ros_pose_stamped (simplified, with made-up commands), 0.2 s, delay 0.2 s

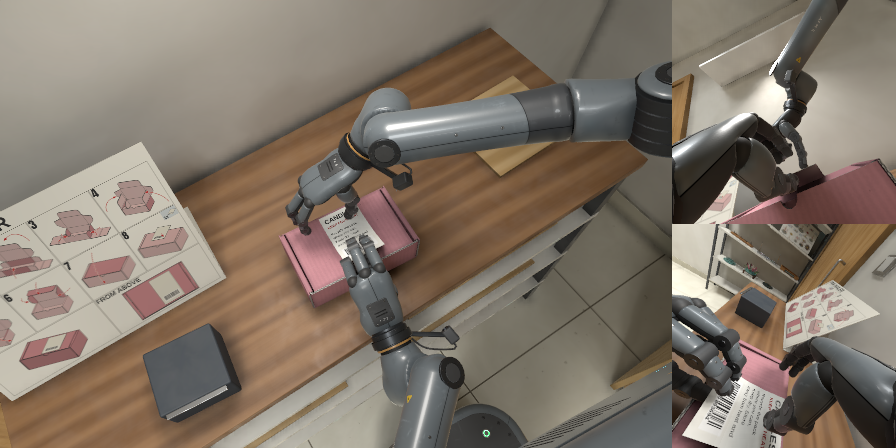R 563 88 114, -5 8 -100, 15 99 7, 62, tips 17 7 123, 27 86 125, 6 87 124, -13 40 67. L 479 59 110, 94 -13 -33, -35 -12 -93, 25, tips 17 -24 124, 25 -66 124, 6 -65 124, -13 -40 67. Base. Camera 158 202 858, 46 -15 -88, -43 -90 -7
right_pose: {position: {x: 0.5631, y: 0.0880, z: 0.1142}, orientation: {x: -0.075, y: -0.996, z: -0.039, w: 0.029}}
right_gripper: {position: 0.0625}
right_thumb: {thumb_x: 0.0172, thumb_y: 0.0073, thumb_z: 0.1234}
right_index: {index_x: 0.0271, index_y: 0.0858, index_z: 0.1245}
right_middle: {middle_x: 0.0056, middle_y: 0.0866, middle_z: 0.1244}
right_ring: {ring_x: -0.0131, ring_y: 0.0403, ring_z: 0.0667}
left_pose: {position: {x: 0.4791, y: 0.0591, z: 0.1097}, orientation: {x: -0.588, y: 0.566, z: -0.466, w: 0.342}}
left_gripper: {position: 0.0247}
left_thumb: {thumb_x: 0.0170, thumb_y: -0.0243, thumb_z: 0.1238}
left_index: {index_x: 0.0252, index_y: -0.0656, index_z: 0.1242}
left_middle: {middle_x: 0.0056, middle_y: -0.0653, middle_z: 0.1241}
left_ring: {ring_x: -0.0131, ring_y: -0.0402, ring_z: 0.0665}
base: {forward: 0.0000, left: 0.0000, turn_left: 0.000}

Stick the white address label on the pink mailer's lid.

right_pose: {position: {x: 0.5631, y: 0.0996, z: 0.0928}, orientation: {x: -0.074, y: -0.996, z: -0.050, w: 0.027}}
right_gripper: {position: 0.0627}
right_thumb: {thumb_x: 0.0173, thumb_y: 0.0071, thumb_z: 0.1234}
right_index: {index_x: 0.0268, index_y: 0.0860, index_z: 0.1245}
right_middle: {middle_x: 0.0056, middle_y: 0.0865, middle_z: 0.1243}
right_ring: {ring_x: -0.0131, ring_y: 0.0403, ring_z: 0.0668}
left_pose: {position: {x: 0.4792, y: 0.0592, z: 0.1101}, orientation: {x: -0.588, y: 0.566, z: -0.466, w: 0.342}}
left_gripper: {position: 0.0241}
left_thumb: {thumb_x: 0.0164, thumb_y: -0.0244, thumb_z: 0.1238}
left_index: {index_x: 0.0251, index_y: -0.0656, index_z: 0.1242}
left_middle: {middle_x: 0.0056, middle_y: -0.0652, middle_z: 0.1239}
left_ring: {ring_x: -0.0133, ring_y: -0.0402, ring_z: 0.0666}
